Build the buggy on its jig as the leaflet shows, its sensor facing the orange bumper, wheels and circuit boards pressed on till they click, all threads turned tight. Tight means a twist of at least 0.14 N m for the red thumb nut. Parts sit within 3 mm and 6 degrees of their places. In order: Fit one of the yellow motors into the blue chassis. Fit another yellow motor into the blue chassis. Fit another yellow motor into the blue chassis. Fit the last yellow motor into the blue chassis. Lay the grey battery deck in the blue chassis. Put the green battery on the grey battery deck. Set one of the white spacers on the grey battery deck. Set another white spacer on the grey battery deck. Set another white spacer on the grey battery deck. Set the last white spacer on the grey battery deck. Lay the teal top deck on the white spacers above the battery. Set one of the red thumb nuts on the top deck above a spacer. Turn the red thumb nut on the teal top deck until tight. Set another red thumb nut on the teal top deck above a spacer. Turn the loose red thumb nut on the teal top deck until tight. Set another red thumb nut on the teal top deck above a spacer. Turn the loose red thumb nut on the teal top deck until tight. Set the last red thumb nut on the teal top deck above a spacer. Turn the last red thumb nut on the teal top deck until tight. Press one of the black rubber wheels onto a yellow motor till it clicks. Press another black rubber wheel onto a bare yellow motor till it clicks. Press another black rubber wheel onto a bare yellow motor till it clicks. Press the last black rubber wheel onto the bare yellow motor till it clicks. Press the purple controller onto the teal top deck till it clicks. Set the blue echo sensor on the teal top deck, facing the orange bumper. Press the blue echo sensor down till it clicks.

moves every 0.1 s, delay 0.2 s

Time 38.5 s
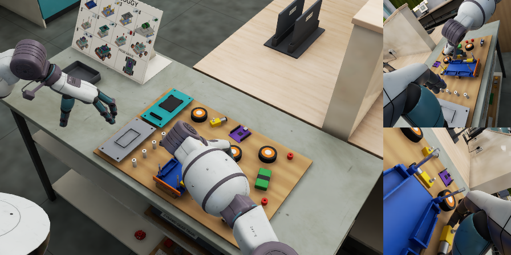C547 R520782459532591473566499575038t521516653i521594654m509554581e540734352 L418737475500600500401500487119t521514652i530370654m506370654e288729469

R500495500m500502498
R500487500
R500478500
R503473500502501501500
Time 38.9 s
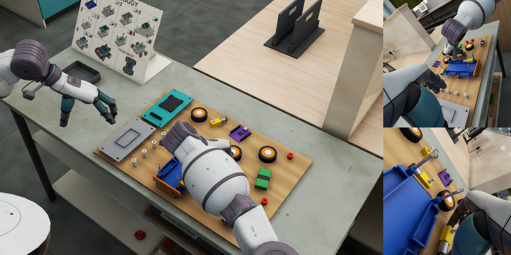C547 R520780459533591473566499575039t521516653i521595654m509556578e540733352 L418737475500600500401500487119t521514652i530370654m506370654e288729469

R508474500505502504500e504489490
R517481499510503508500
R526489499516504511500
R534498498520505515500
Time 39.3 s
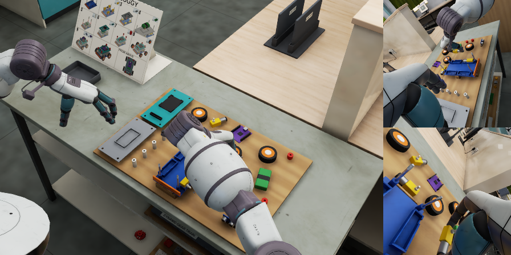C547 R522770460529593477568497574039t521516653i521595654m509556578e541730350 L418737475500600500401500487119t521514652i530370654m506370654e288729469

R538501499523506517500
R540503499525507518500e514525448
R540504498526507518500e511525447
R540504498526507518500e508526449
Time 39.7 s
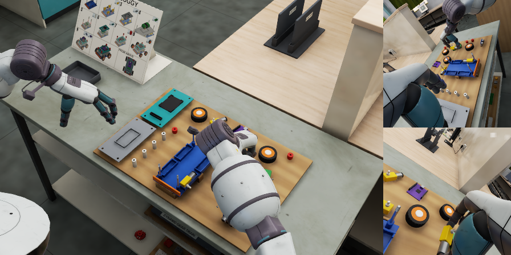C547 R535769461507600504574493567039t522516653i521595654m509556578e547736334 L418737475500600500401500487119t521514652i530370654m506370654e288729469

R540505498526507518500
R539506498526507518500
R539506498526507518500t500515498
R539507499526507518500
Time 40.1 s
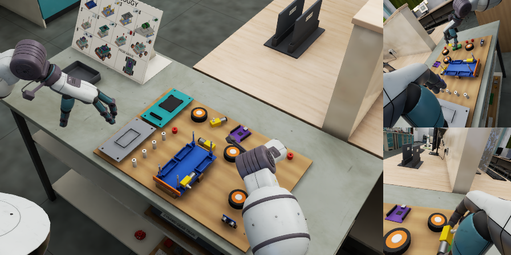C547 R551771462484591538583491556039t522516653i521595654m509556578e550747314 L418737475500600501401500487119t521514652i530370654m506370654e288729469

R539508499526507519500e495525470
R536508499525506518500e495523476
R532507500523506515500e494522483
R525511500518505512500
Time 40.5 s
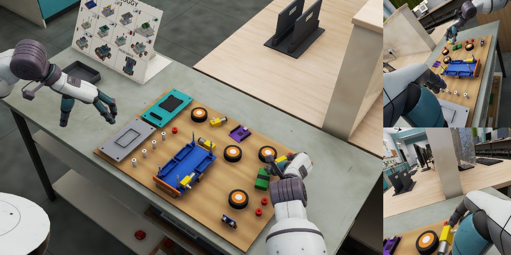C547 R568772463467561572590497544039t521516653i521595654m509556578e549759298 L418737475500600501401500487119t521514652i530370654m506370654e288729469

R516515501513504508500
R508520500507502505500
R503520501
R501514500
